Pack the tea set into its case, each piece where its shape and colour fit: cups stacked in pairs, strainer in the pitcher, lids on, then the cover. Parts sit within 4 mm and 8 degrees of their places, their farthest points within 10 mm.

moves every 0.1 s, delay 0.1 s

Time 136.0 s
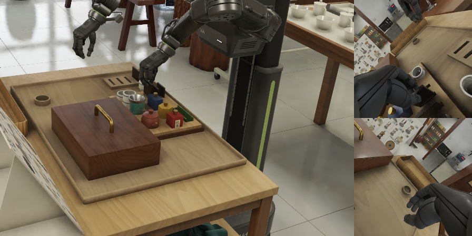C527 R439667677500600500424500435012t512526605i520552606m505552605r492533555l483533550e461600765 L493683666500600500587500549003t512469605i520454605m505454605r491465548l482465544e544598622

L500503500
L501505500
L501505500
L501504500
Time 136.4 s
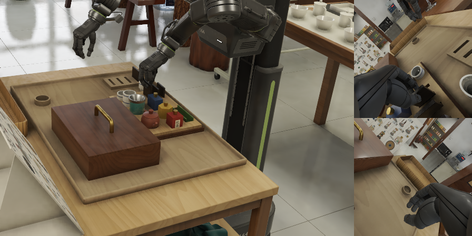C527 R439667677500600500424500435012t512526605i520552606m505552605r492533555l483533550e461600765 L493685665500600500587500549003t512469605i520454605m505454605r491465548l482465544e543599621

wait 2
L501500501
hold
Lt500490497m500504498
L501501501
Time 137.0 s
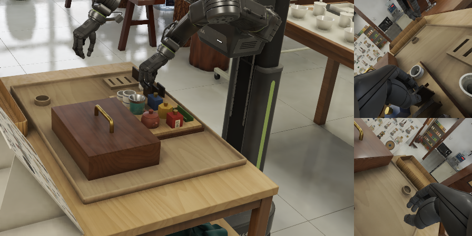C527 R439667677500600500424500435012t512526605i520552606m505552605r492533555l483533550e461600765 L493686665500600500587500549003t512469605i520454605m505454605r491465548l482465544e543599621

L501505500
L501508500
L501508500
L501506501t500495498i500502499m500502499
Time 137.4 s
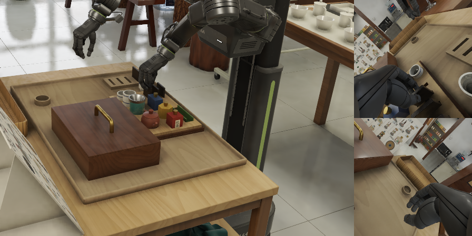C527 R439667677500600500424500435012t512526605i520552606m505552605r492533555l483533550e461600765 L493687665500600500587500549003t512469605i520454605m505453605r491465548l482465544e542601621

L501502501t500501500i500501500m500501500
Li500499500m500499500
L501499500t500501500i500498500m500498500
L501495501i500499500m500499500
